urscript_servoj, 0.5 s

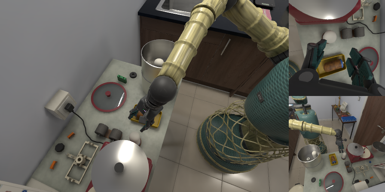R joints 122 4 64 81 109 62 20, 826 216 204, 34 10 -93, 75 -63 21, 64. Torso joints 452. Camera 784 465 805, 4 -53 -85, -100 -9 0
servoj([2.1240, 0.0632, 1.1225, 1.4110, 1.8947, 1.0863, 0.3405])
rq_move(110)
set_torso([0.452])

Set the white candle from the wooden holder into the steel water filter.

servoj([1.9388, -0.1076, 1.2282, 0.9858, 2.0748, 1.4684, -0.4077])
